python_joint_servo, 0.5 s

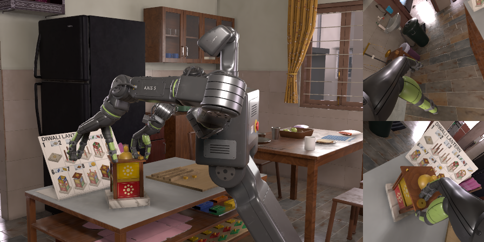R joints 118 40 -126 133 57 -73 112, 418 -159 210, -1 0 -100, 98 -22 -1, 30, tips 15 24 124, 24 70 126, 6 69 125, -10 41 63, -22 40 57. L joints 57 119 -46 135 96 -55 26, 313 399 326, 1 0 -100, -100 0 -1, 96, tips 15 12 123, 21 -106 124, 4 -106 125, -13 -107 122, -28 -104 102. Torso joints 448. Base. Camera -273 1419 574, 31 -94 -12, -95 -31 1
right.servo_j([2.065, 0.706, -2.206, 2.316, 0.990, -1.268, 1.950])
right.gripper.move(0.030)
right.move_thumb(0.015, 0.024, 0.124)
right.move_index(0.024, 0.070, 0.126)
right.move_middle(0.006, 0.069, 0.125)
right.move_ring(-0.010, 0.041, 0.063)
right.move_little(-0.022, 0.040, 0.057)
left.servo_j([1.000, 2.083, -0.797, 2.349, 1.677, -0.962, 0.456])
left.gripper.move(0.096)
left.move_thumb(0.015, 0.012, 0.123)
left.move_index(0.021, -0.106, 0.124)
left.move_middle(0.004, -0.106, 0.125)
left.move_ring(-0.013, -0.107, 0.122)
left.move_little(-0.028, -0.104, 0.102)
torso.move(0.448)
base.move(0.000, 0.000, 0.000)

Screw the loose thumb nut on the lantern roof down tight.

right.servo_j([2.166, 0.946, -2.369, 2.235, 1.143, -0.620, 0.865])
right.gripper.move(0.031)
right.move_middle(0.006, 0.070, 0.125)
right.move_ring(-0.010, 0.040, 0.066)
right.move_little(-0.022, 0.040, 0.058)
left.servo_j([1.000, 2.084, -0.800, 2.349, 1.674, -0.960, 0.456])
